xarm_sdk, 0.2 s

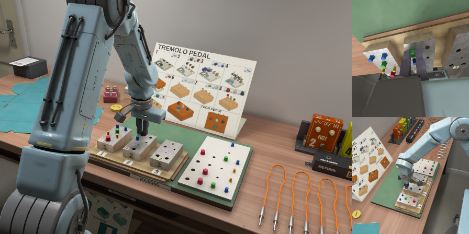R 524 74 943, 1 0 -100, 0 -100 0, 10. Base. Camera -200 -325 1441, 82 32 -47, 39 -92 6
arm.set_servo_cartesian([524.4, 74.1, 942.8, -179.8, -0.5, -0.2])
arm.set_gripper_position(116)
base.move(0.0, 0.0, 0.0)

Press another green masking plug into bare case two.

arm.set_servo_cartesian([524.2, 74.2, 930.6, -179.8, -0.5, -0.2])
arm.set_gripper_position(5)
